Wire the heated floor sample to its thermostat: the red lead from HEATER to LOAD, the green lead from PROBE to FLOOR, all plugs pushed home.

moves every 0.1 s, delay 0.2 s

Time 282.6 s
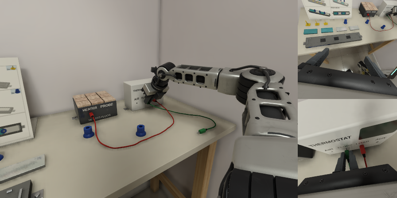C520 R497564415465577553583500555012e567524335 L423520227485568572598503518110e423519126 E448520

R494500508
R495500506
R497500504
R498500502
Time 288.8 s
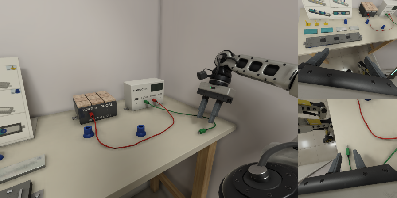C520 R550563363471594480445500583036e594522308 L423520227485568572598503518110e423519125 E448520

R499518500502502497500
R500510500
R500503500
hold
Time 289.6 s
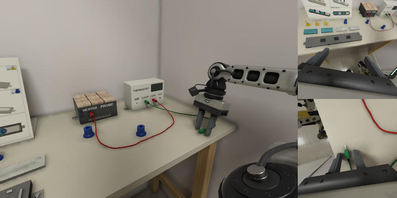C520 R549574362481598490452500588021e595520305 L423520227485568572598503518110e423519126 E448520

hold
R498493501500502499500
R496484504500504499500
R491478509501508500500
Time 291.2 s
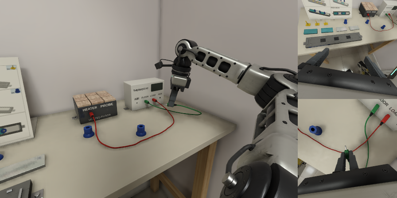C520 R520556383481598509515494599012e578526328 L423520227485568572598503518110e423519125 E448520

R459501512501516503500
R455502511501517503500
R454503508501517503500
R453505505500517503500
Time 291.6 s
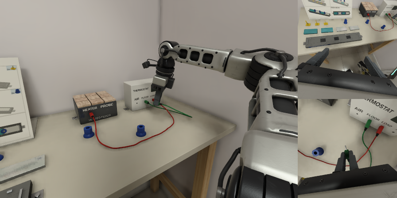C520 R505556388481597515537493593012e569514330 L423520227485568572598503518110e423519126 E448520

R453506501499517503500
R454507497499517503500
R456508492498517502500
R458508488498517501500
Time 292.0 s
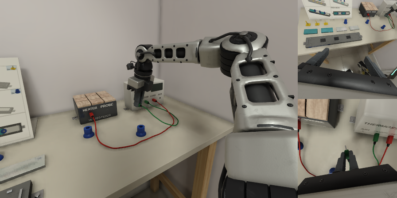C520 R485559390483597518560496580012e552504333 L423520227485568572598503518110e423519125 E448520

R460509487497516500500
R463509489497515500500e465502502
R469508494497512500500e472510505
R479506499498507500500e480510505
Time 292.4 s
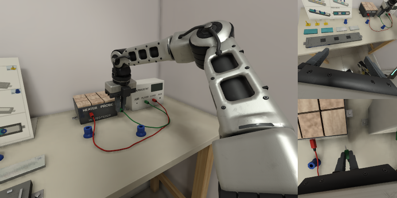C520 R467563385487597518578499563012e535500333 L423520227485568572598503518110e423519126 E448520

R488504502e488506503
R495502501
R498500500
hold
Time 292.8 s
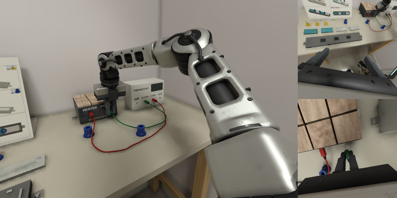C520 R459565384489598517583500556012e525503335 L423520227485568572598503518110e423519126 E448520

hold
R500500501500501500500
R499500503
R498500504
R497500504
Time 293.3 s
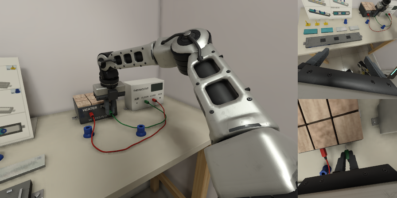C520 R459565385488598517583500555012e525503335 L423520227485568572598503518110e423519126 E448520

R497500504
R497500505
R497500505
R497500506
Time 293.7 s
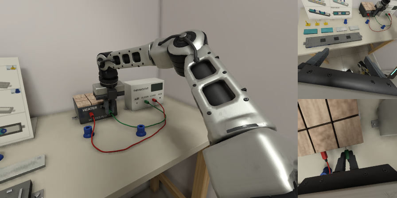C520 R458565386489598517584500555012e523504335 L423520227485568572598503518110e423519126 E448520

R496500506
R496500507
R496500507
R495500508
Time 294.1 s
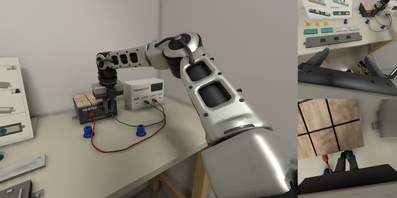C520 R457565388489598516583500555012e520505336 L423520227485568572598503518110e423519126 E448520

R495500508
R497500505
R499500502
R500500500
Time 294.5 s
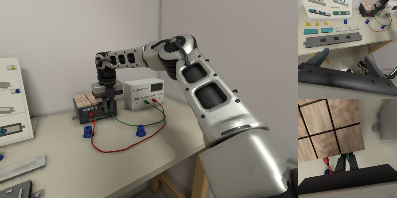C520 R456565389490598516583500555012e518506336 L423520227485568572598503518110e423519126 E448520

R501500499
hold
hold
R501499499500500500524
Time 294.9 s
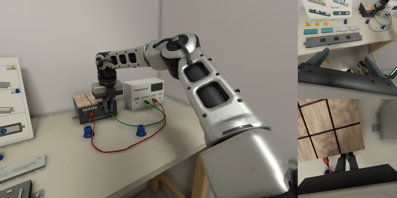C520 R456565389488598517584500555012e520505336 L423520227485568572598503518110e423519125 E448520

hold
hold
hold
hold
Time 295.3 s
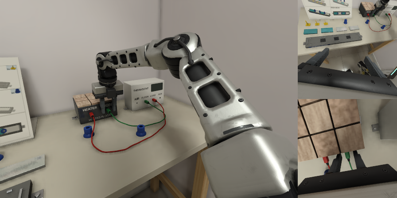C520 R456565389488598518584500555036e520505336 L423520227485568572598503518110e423519126 E448520

R501494498501500500500
R503485497502501501500
R506477493506501504500e525489497
R509474489510500507500e539489497
R510473485513500509500e543487493
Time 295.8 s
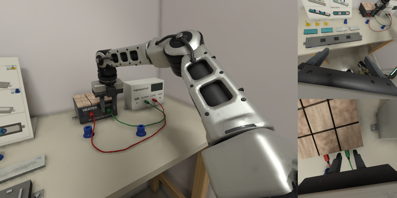C520 R457562388488597519584500555036e521503335 L423520227485568572598503518110e423519126 E448520

R510474483513500509500
R510476484512500508500
R510479486510500507500
R507484489508500505500
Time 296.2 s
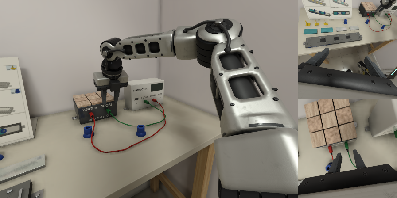C520 R461551382476590536584500554036e539498332 L423520227485568572598503517110e423519126 E448520

R505489492505500503500
R502495496502500502500
hold
hold
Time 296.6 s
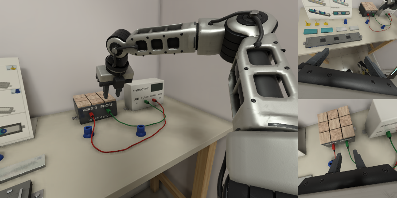C520 R464543377469583547584500554036e549496328 L423520227485568572598503518110e423519126 E448520

hold
hold
hold
hold
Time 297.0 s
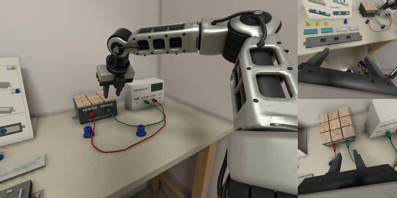C520 R464543377468582547584501554036e550496328 L423520227485568572598503518110e423519126 E448520

hold
hold
hold
hold
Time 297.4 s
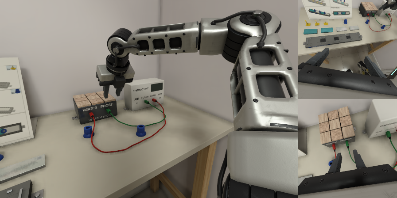C520 R464543377469583547584501554036e550496328 L423520227485568572598503518110e423519126 E448520

done
